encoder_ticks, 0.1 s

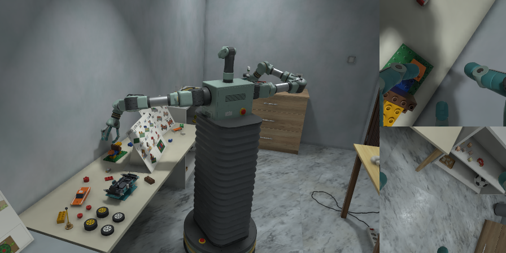R joints 88 101 -62 134 -99 86 -128, 345 -380 394, 51 30 -81, 70 -69 19, 142, tips 0 -82 147, 71 41 147, -71 41 147. L joints 77 74 -96 75 -149 106 89, 376 692 150, -24 46 -86, -39 76 51, 64, tips 0 39 146, 33 -23 147, -35 -21 147. Torso joints 427. Base. Camera -1334 940 901, 83 -42 -37, -44 -90 2
3053,3202,1343,3573,919,3024,596,142,0,-82,147,71,41,147,-71,41,147,2927,2891,959,2904,348,3259,3065,64,0,39,146,33,-23,147,-35,-21,147,427,0,0,2048

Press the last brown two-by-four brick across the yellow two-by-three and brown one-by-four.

3052,3201,1343,3572,918,3024,597,142,0,-82,147,71,41,147,-71,41,147,2919,2982,975,2978,375,3154,2973,63,0,39,146,34,-20,147,-34,-20,147,427,0,0,2048
